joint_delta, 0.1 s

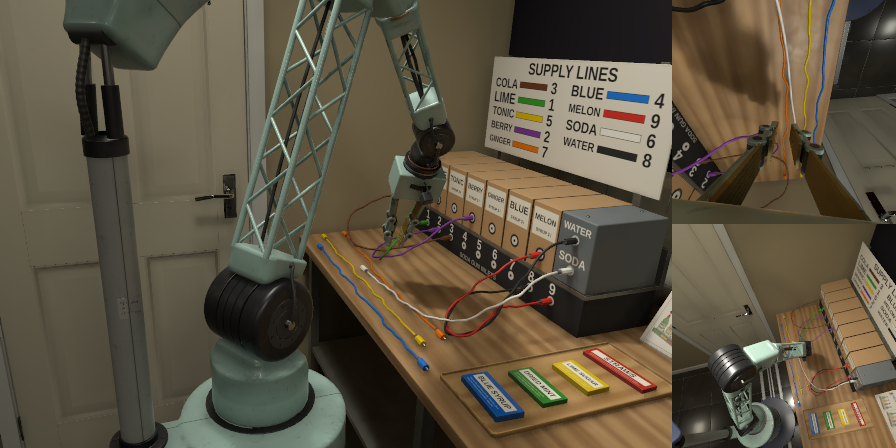R joints 60 17 128 47 32 -88, 447 -458 147, 43 2 -90, 18 98 11, 25. Torso joints 24. Base. Camera -791 156 638, 89 -32 -32, -33 -94 2

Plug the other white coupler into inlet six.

R439520492479463493500 B500500500
